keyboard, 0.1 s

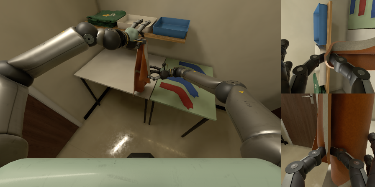R 69 527 578, -98 21 7, 7 -4 100, 0, tips 0 -12 146, 23 78 145, 0 6 147, -23 78 145. L 8 252 583, 54 32 78, -16 95 -27, 0, tips 0 10 146, 23 -78 145, 0 -6 148, -23 -78 145. Base. Head 0 53. Camera 1526, 0 80 60, 100 0 0

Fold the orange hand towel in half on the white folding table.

R> r4 x1 L> r3 w1
